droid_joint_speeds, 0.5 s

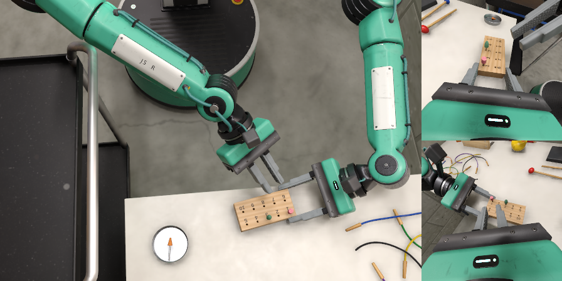R joints 103 2 -117 67 69 -26 -125, 807 143 91, 66 48 -58, 58 -81 0, 20. L joints 77 24 -75 33 137 -72 94, 839 187 23, 15 -86 -48, -98 -17 0, 60. Torso joints 461. Camera 991 1 912, -32 3 -95, 9 100 1

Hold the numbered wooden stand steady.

[0.00, -0.01, 0.00, -0.01, 0.00, 0.00, 0.00, 0.82, 0.00, -0.01, 0.00, -0.02, 0.00, -0.03, -0.02, 0.55, 0.000]
